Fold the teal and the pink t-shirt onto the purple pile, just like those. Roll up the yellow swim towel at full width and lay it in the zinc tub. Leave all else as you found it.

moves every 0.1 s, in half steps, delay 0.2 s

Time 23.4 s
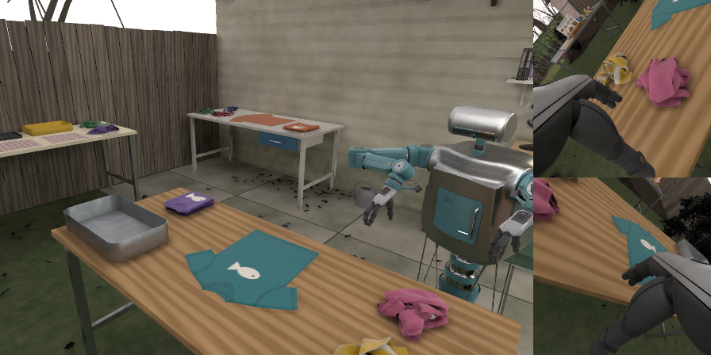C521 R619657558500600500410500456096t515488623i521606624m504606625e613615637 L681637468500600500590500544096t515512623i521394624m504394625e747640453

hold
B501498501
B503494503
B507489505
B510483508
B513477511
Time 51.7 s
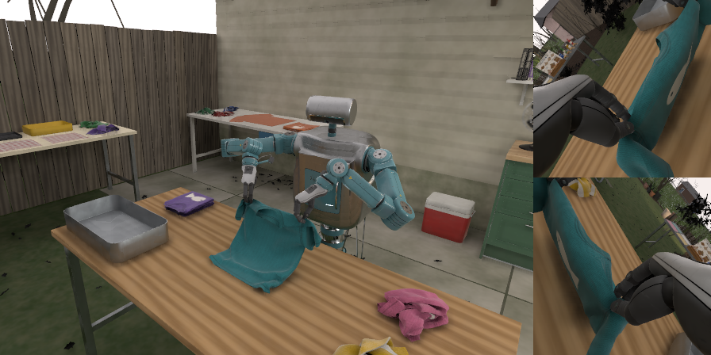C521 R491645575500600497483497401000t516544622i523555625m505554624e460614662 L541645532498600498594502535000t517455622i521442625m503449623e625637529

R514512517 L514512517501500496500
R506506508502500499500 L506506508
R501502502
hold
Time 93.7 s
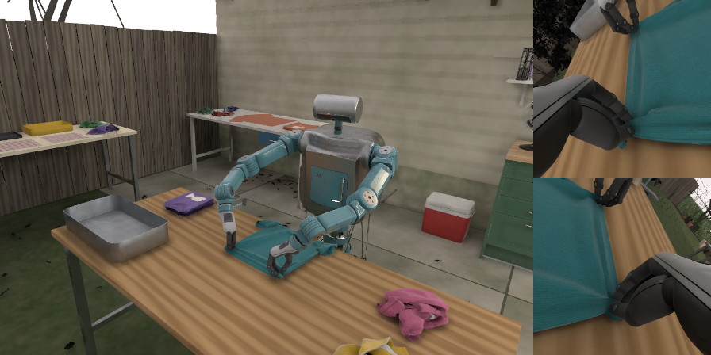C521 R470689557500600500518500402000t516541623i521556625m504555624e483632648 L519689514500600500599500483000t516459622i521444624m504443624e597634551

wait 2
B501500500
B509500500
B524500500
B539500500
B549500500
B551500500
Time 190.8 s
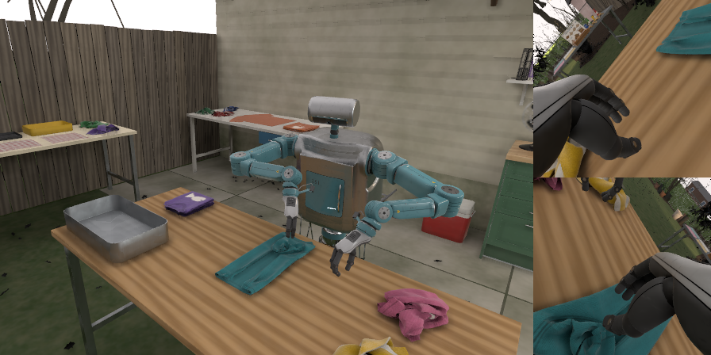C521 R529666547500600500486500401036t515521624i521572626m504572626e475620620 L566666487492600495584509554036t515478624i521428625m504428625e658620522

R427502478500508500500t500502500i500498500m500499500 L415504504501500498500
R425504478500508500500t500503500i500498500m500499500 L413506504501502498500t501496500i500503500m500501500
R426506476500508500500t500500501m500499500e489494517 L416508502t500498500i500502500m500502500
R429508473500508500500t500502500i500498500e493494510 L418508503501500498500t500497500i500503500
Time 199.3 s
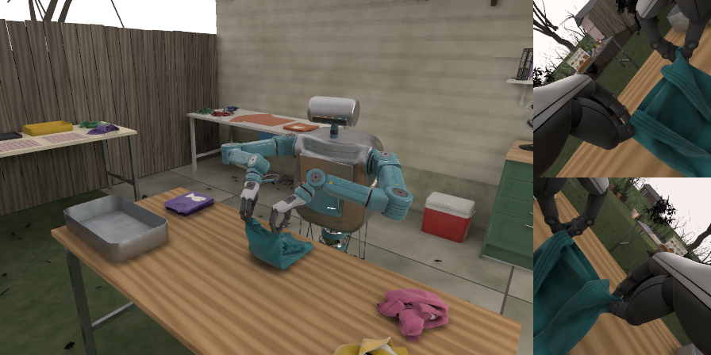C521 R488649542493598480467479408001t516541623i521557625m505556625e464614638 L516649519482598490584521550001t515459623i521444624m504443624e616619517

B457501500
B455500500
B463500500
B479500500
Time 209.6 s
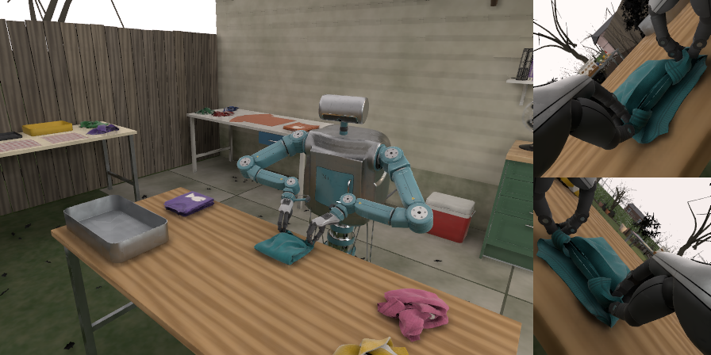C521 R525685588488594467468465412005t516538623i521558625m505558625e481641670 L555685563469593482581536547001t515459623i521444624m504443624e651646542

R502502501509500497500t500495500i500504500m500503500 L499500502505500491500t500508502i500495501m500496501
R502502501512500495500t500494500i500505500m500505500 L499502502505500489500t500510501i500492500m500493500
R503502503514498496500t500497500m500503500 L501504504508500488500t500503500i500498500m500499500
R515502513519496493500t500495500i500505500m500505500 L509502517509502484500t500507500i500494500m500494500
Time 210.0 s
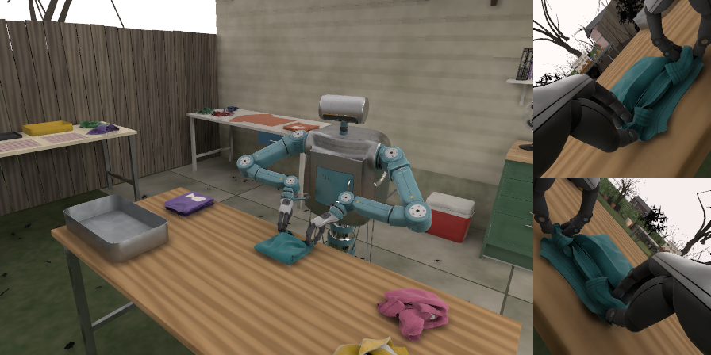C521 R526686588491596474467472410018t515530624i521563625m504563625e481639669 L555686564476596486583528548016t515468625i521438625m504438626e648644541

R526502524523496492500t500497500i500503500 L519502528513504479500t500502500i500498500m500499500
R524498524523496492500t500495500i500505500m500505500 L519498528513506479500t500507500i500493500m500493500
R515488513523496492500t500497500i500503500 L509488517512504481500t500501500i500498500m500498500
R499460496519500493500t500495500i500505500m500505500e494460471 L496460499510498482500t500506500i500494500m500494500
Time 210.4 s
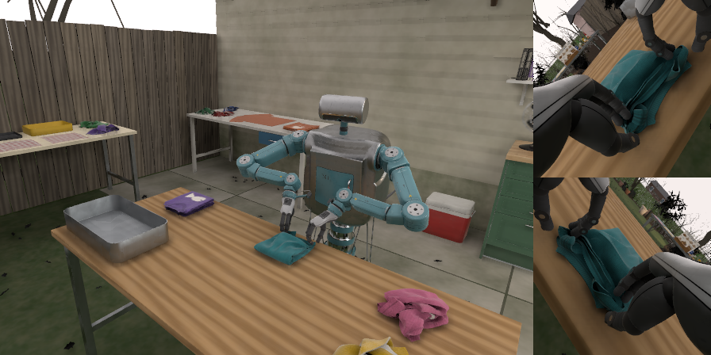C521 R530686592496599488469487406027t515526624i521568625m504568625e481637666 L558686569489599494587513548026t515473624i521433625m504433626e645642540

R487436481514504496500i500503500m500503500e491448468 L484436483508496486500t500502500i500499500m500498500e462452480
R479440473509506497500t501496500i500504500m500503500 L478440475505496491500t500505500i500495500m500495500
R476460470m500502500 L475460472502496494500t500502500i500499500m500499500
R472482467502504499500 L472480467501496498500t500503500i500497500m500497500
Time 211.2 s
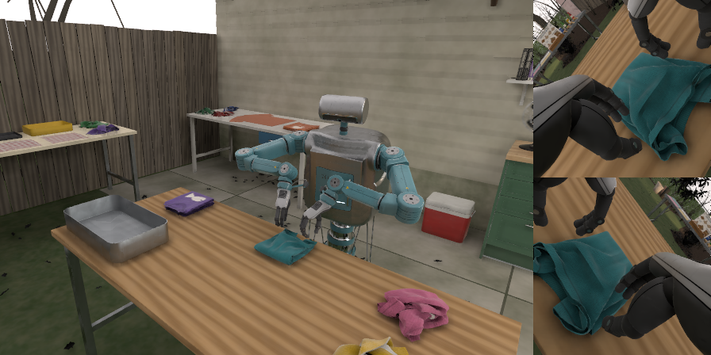C521 R522674582501600500465500406040t515520624i521574625m504574625e479627658 L550674559500600500586500551040t515480624i521426625m504425626e635632536

R455500447500502500500t500499500i500501500m500501500e502488486 L457500448
R452500444e505492483 L454500443
R451500442498502499500e508494479 L451500442499498502500
R454500445 L454500445
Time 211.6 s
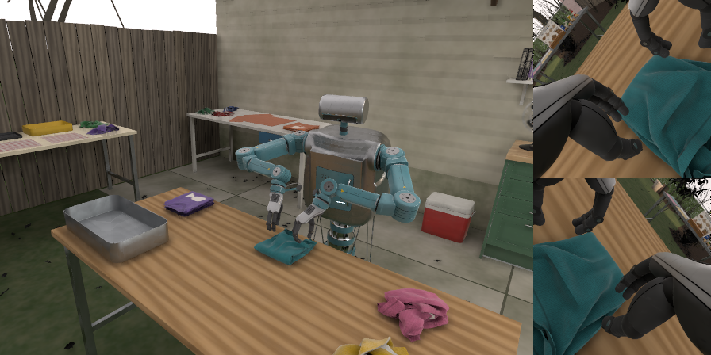C521 R513674571500600501464501407041t515519624i521575625m504575625e480625655 L541674548500600500585500553041t515481624i521425625m504425626e631631536

R458500452 L458500450
R467500463 L468500459
R476500474 L477500472
R489500486 L489498486
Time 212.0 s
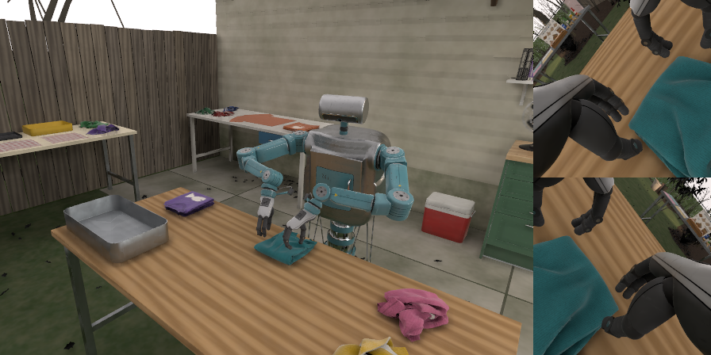C521 R504674561501600500463501407041t515519624i521575625m504575625e482624651 L532674537500600500585500553041t515481624i521425625m504425626e625630537

hold
L500500500
R500500500
hold
hold
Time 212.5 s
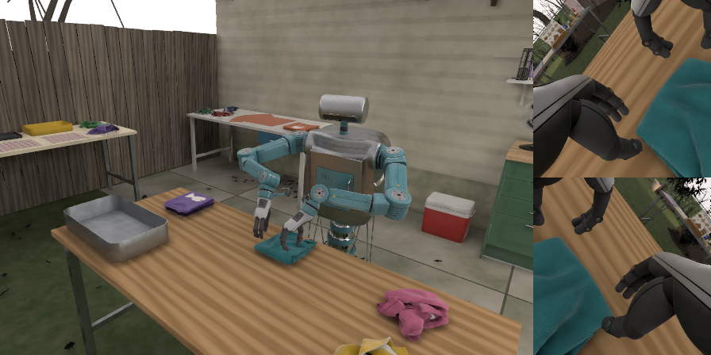C521 R502674559500600500463500407041t515519624i521575625m504575625e482624650 L530674536500600500585500553041t515481624i521425625m504425626e624630537

R497504497m500501500 L498506499i500501500m500501500
R495510494t500504500i500498500m500499500 L493512496t500498500i500502500m500502500
R492520491t500502500 L487518494t501495499m500502499e489500503
R491526489i500499500m500499500 L485524495t500498500i500502500m500502500
R491530489t500505500i500497500m500498500 L485530495t500497500i500502500
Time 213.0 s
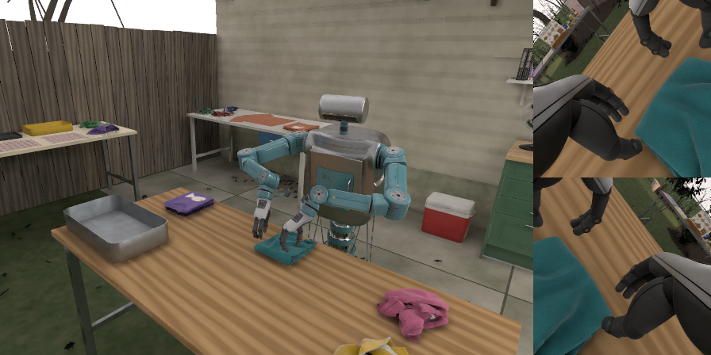C521 R502675558500600500463500407039t515520624i521574625m504575625e483625649 L529675535500600500585500553039t515480624i521427625m504426626e623630538

R494534492t500499500i500501500m500500501 L488534497t500494499i500504499m500503499
R495536494t500503500i500498500m500499500 L492536498t500499500i500501500m500501500
R499536498t500499500m500498500 L496536501t500502500
R500534500t500502500m500499500 L498534501
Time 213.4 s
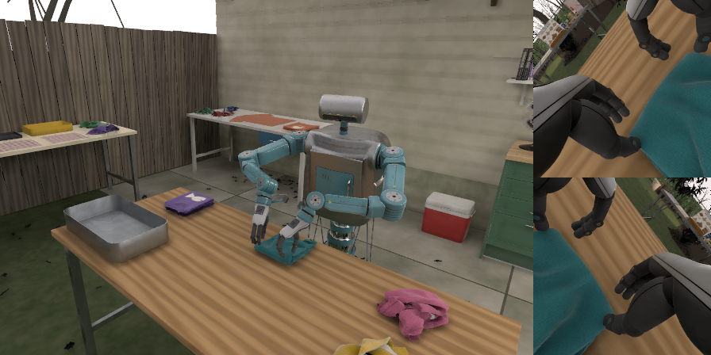C521 R500682556500600500463500407036t515522624i521573625m504574625e484628648 L527682534500600500585500553031t515475624i521430625m504429625e621633540

R500530500t500507499i499496499m500498499 L500530500
R500522500t500499500i500500501m500499500e503504497 L500524500
R500514500i500501500 L500516500
R500508500
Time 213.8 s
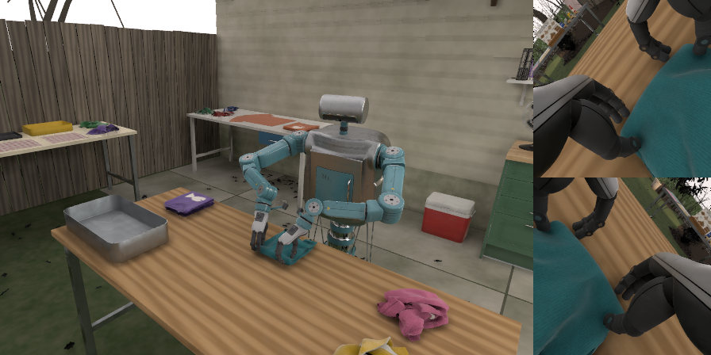C521 R500688556500600500463500407030t515526624i521570625m504572625e485631648 L526689534500600500585500553034t515478624i521429625m504429625e620636541

R500506500t500496501 Lt500500501
hold
Rt500496501
Lt501500500
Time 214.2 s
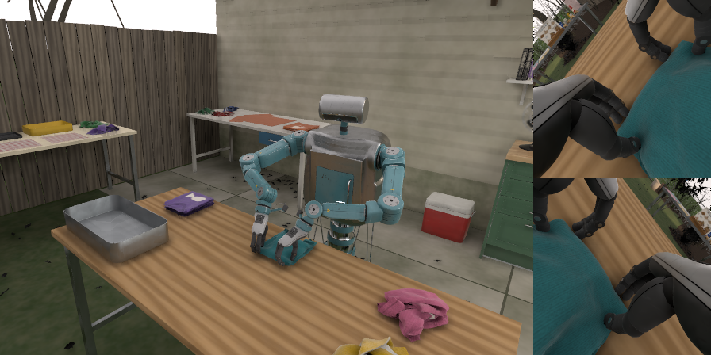C521 R500689556500600500463500407034t515523624i521572625m504572625e485631648 L526689534500600500585500553034t515478625i521429625m504429625e620636541

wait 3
Rt500499500i500501500 Lt501497500i500502500m500501500
Rt501505499i500498500m500498500 Lt501492498i500505499m500503499
Rt501510498i500495499m500497499 Lt501487497i500508498m500504498
R499504502t501513498i500492499m500496499 Lt501487497i500507498m500504498
Rt501511498m500496499 Lm500503499
Rt500508498i500495499 L502502501i500503500
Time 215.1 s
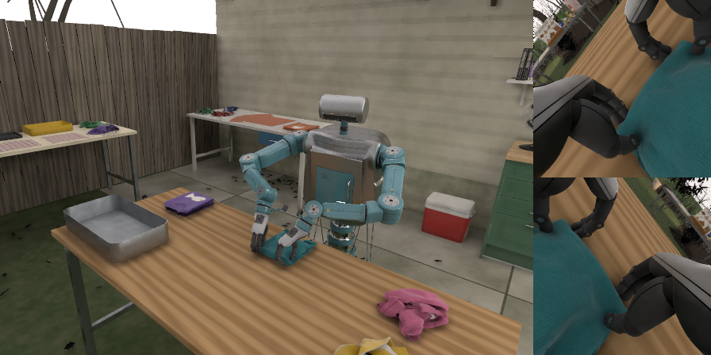C521 R500689556501600500463500407026t516528623i521569624m504569625e485631648 L526690535500600500585500553022t515470623i521435624m504432624e620637541

Rt500506499i499496500m500497500 L502502501t500496500m500502501
R499502502i499496499m500497500 Li500503500m500502501
Rt500504500m500497500 Lt500496499i499504499m500503500
Rt500504499i500496499m500497500 Lt500495499i499505499m500504499
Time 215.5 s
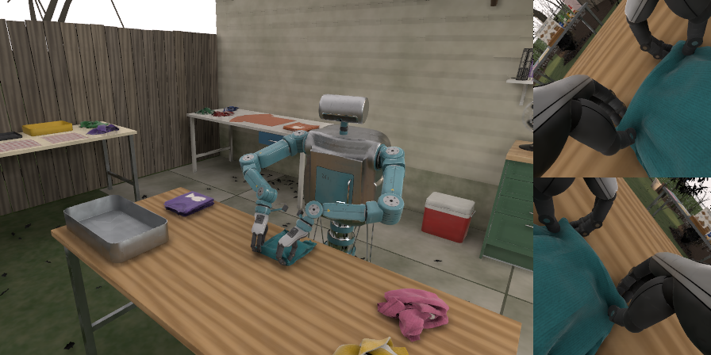C521 R500690556500600500463500407013t516536622i521563624m504566624e485631648 L526690535500600500585500553014t516464622i521437624m504434624e620637541

Rt500504499i500496500m500497500 L502502501
R499502502t500504499 Lt500495499i500504499m500503500
Rt500504499i500496499m500498499 Li500504499
Rt500505499i500496499m500497500 Lt501495499m500502500
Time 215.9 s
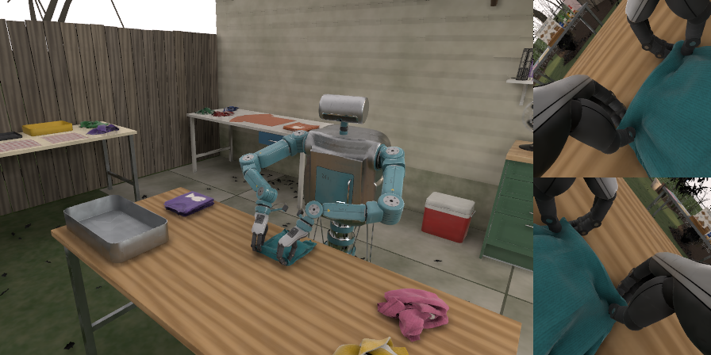C521 R500690556500600500463500407008t516538622i521561624m504562624e485631648 L527690535500600500585500553009t516462622i520439624m504437624e621637541

Ri500495499 Li500505499m500502499
Rt500505499m500498500 Lm500503499
Rt500505499i500495499m500497499 L502502501t500495498i500505499
R501502502t500506498i500494498
Rm500497499 Lt500494499i500505499
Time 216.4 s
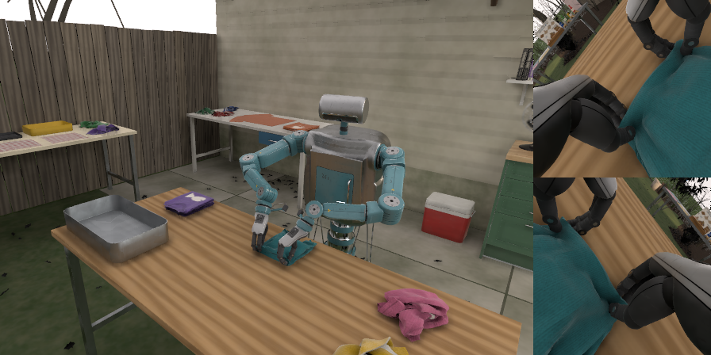C521 R500690557500600500463500407005t516540622i521560624m504560624e485631648 L527690535500600500585500553007t516462622i521441624m504439624e621637541

Rt500506498
Lm500503500
Lt500493498i499506498
L502504501i499507498m500504499
R499502502
hold
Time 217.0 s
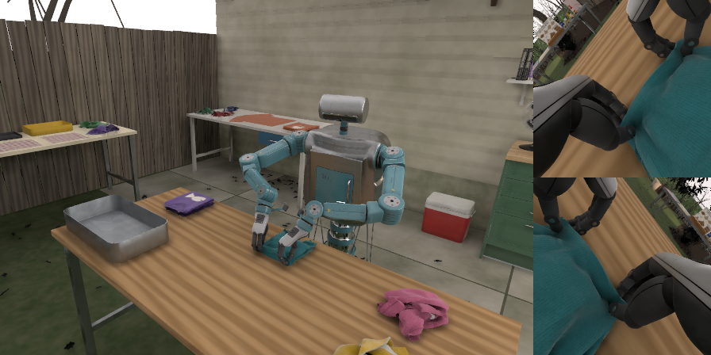C521 R500690557500600500463500407004t517540622i521559624m504559624e485631649 L527690535499600500585501553005t516461623i521441625m504440625e621637541

hold
Li500507498m500504499
hold
Lt501492498
Li500507498
L502502501
R501496502 L504496501t500491497i500508498m500504499
R505486506 L505486504
R508472509499500502500 L508472507m501505499
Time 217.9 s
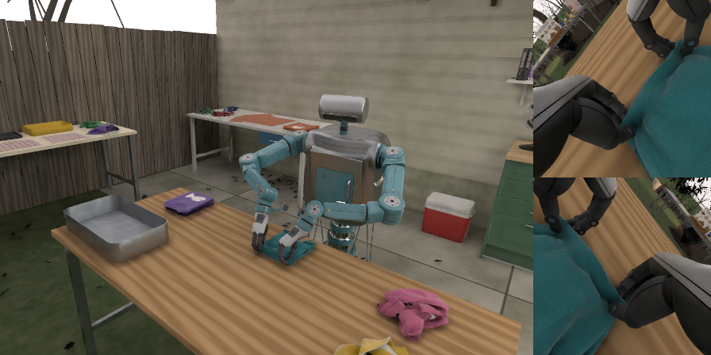C521 R500690557500600500463500407004t517540622i521559624m504559624e485631649 L527689535499600500585501553005t516460623i521441625m504441625e621637541

R509460511498500501500 L509460511499500502500i499509497
R509450513498500501500 L511452512497500503500e512476487
R509448513496500501500 L509448511497500503500t500490497
R509446511495500503500t500506498 L510448509497500503500
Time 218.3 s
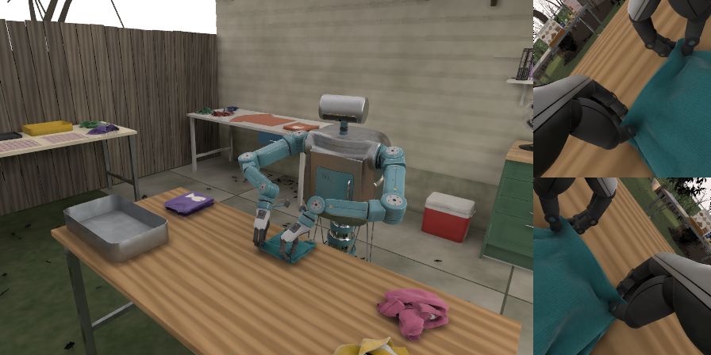C521 R502683559500600499463499407004t517540622i521559624m504559624e483628651 L529683537499600499585501553004t516461623i522442625m505442625e624634539

R508446509495500503500 L508446509497500503500m500505498
R505446506495500503500e489472507 L507444506496500505500
R503446505493500502500e491472508 L505444504496500507500i499509497
R503446505491500503500e491476510 L503446503495500509500
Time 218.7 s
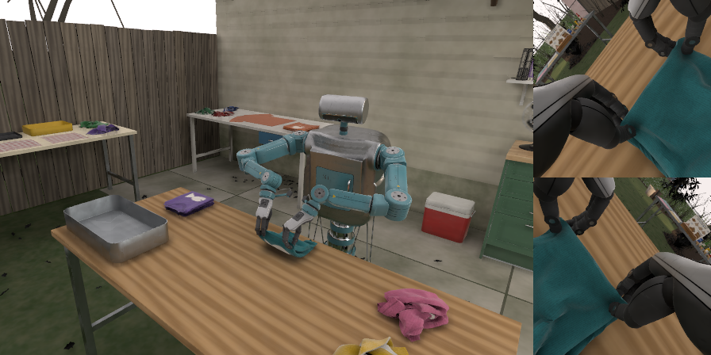C521 R504672561498600495463495407004t517540622i521559624m504559624e481624653 L531672539496600497584505553004t516461624i521442625m505442625e625629537

R503444505488500505500 L503444503495500511500
R503446505488500505500 L505446504493500510500
R503444505488500505500 L503444503492500512500
R503444505486500506500 L503446503492500512500
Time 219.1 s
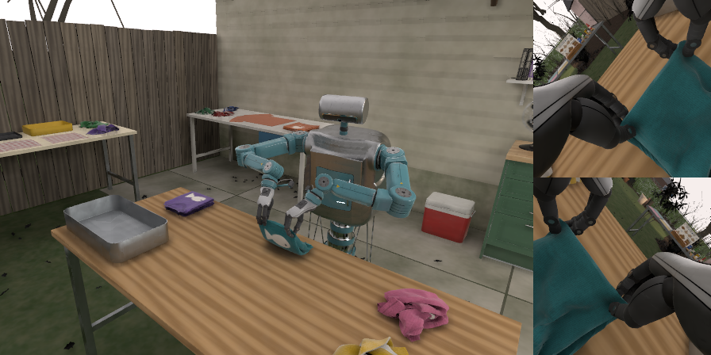C521 R504660562495599488463487408003t517541622i521559624m504559624e479619655 L531660540489599493584513553004t516461624i521442625m505442625e628626535

R501446502486500506500 L503446503492500512500e510478495
R499446502486500504500 L502446501492500512500
R499446502486500504500 L502446499492500514500t501489496
R498446499486500506500 L501446498492500514500
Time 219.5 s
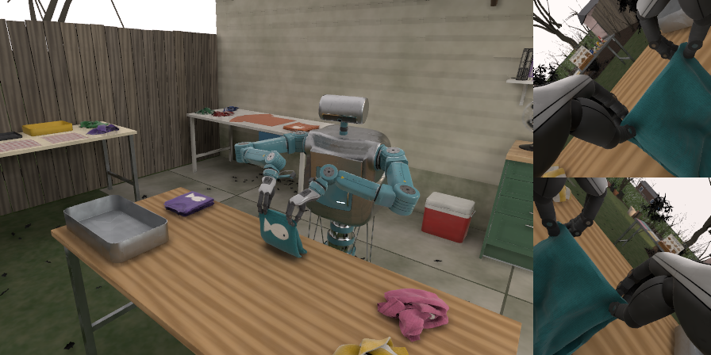C521 R504648562491597478464476410003t517541622i521559624m504559624e478616657 L531648540480597487582524552003t516461624i521442625m505443625e630622534

R497446497486500506500e496480507 L499446498492500512500
R495446496484500506500e495480509 L495446494492500514500
R493448494484500506500 L496448493490500514500
R494454492486500506500 L496452493490500512500
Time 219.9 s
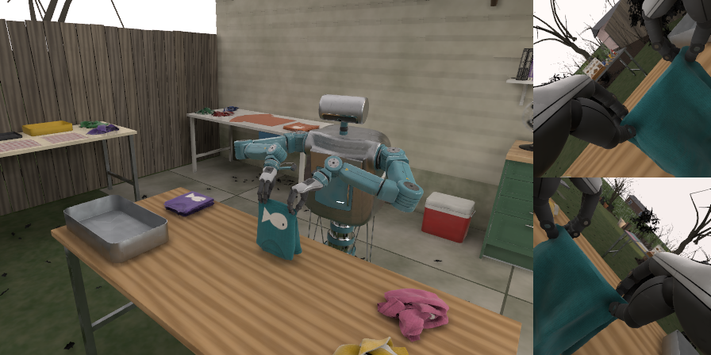C521 R504636562487594468465465413003t517541622i521559624m504559624e477612659 L531636539470594481579535550003t516461624i521442625m505443625e631619534

R493460494488500505500 L496460493493500510500
R495470496491500503500 L495472494495500509500
R497480497493500502500 L497480495496500507500
R499490498 L499490498
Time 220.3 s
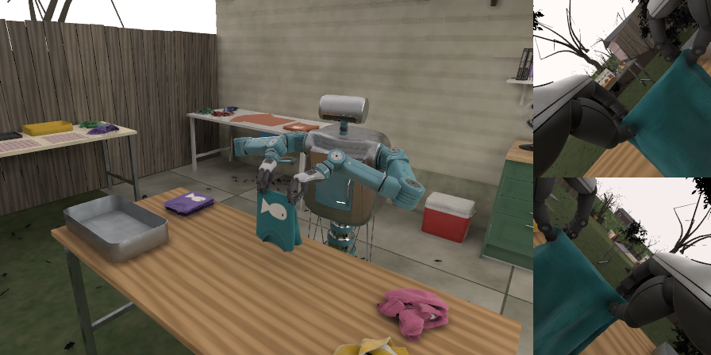C521 R502627560484590459467455417003t517541622i521559624m504559624e476610659 L530627538462589476576545548003t516460624i521442625m505442625e631617533

hold
L500500500
hold
hold
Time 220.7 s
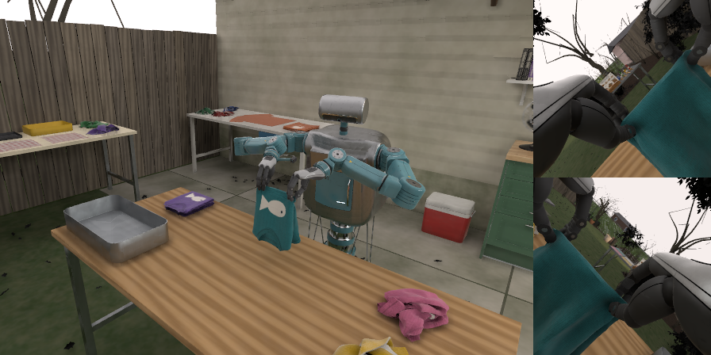C521 R502625560483588457467453418003t517541622i521559624m504559624e476610659 L529625537460588475575547547003t516460624i521442625m505442625e632617533

hold
hold
hold
hold
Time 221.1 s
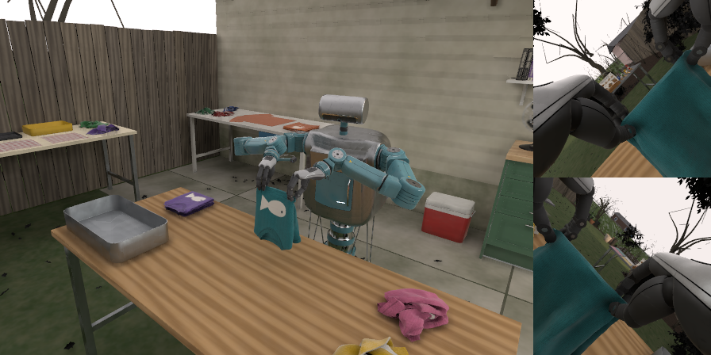C521 R502625560483588457467453418003t517541622i521559624m504559624e476610659 L529625537460588475575547547003t516460624i521442625m505442625e632617533

hold
hold
hold
hold
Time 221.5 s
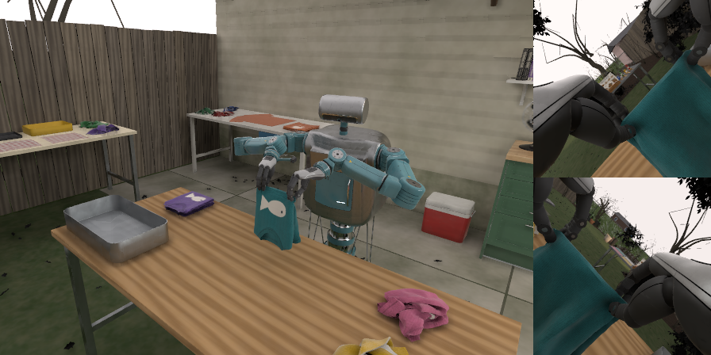C521 R502625560483588457467453418003t517541622i521559624m504559624e476610659 L529625537460588475575547547003t516460624i521442625m505442625e631617533

B500498500
B500493500
B499486501
B498479501
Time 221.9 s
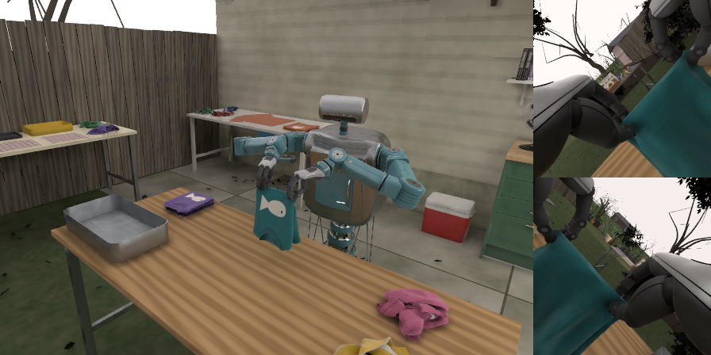C521 R502625560483589457467453418003t517541622i521559624m504559624e476610660 L529625538460588475575547547003t516460624i521442625m505442625e631617534

B497472501
B497466501
B496460501
B496454502
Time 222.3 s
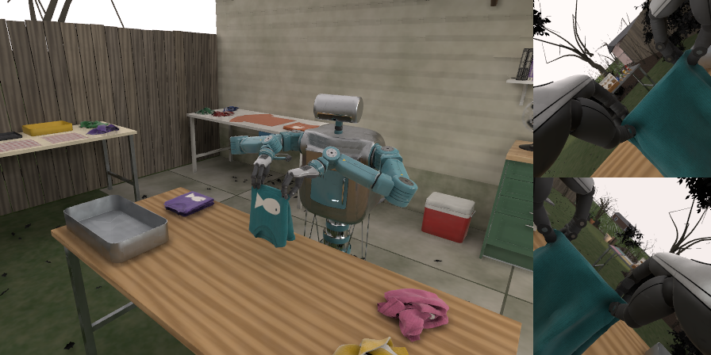C521 R495625567483589457468453418003t517541622i521559624m504559624e467610668 L522625544460588475575547547003t516460624i521442625m505442625e623617542

B496449502
B495445502
B494441502
B494437502
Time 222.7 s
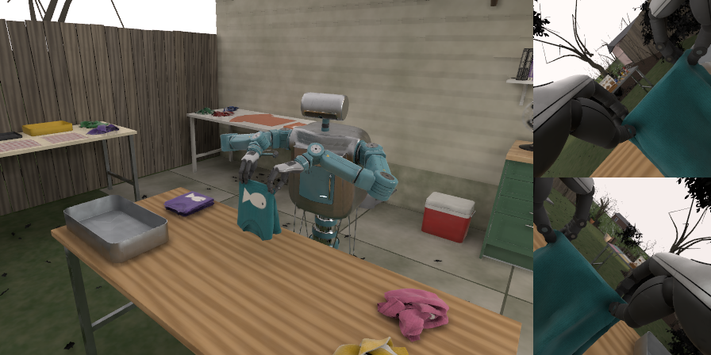C521 R480625581483588457468453417003t517541622i521559624m504559624e451610682 L507625558460588474574547548003t516460624i521442625m505442625e607617558

B494434503
B494432503
B494431503
B494430502
